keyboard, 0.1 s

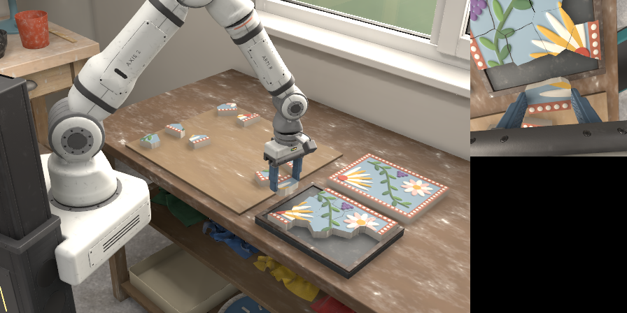R 132 795 1234, 0 100 0, -81 0 -59, 63. Base. Camera 873, 0 51 86, 100 -1 0

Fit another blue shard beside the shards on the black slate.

> d6 f4 s4 q1 x11
